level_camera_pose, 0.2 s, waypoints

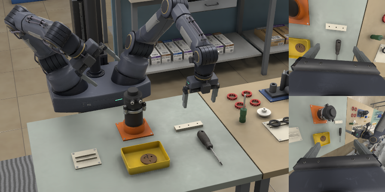R -154 784 1465, 62 74 25, 69 -67 28, 110. L 194 973 1551, -6 98 17, 95 0 31, 110. Base. Camera 1146, -1 52 85, 100 2 0
R462696616562574525569433528110 L548743638494598517595500531110 B500500500

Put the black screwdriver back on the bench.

done
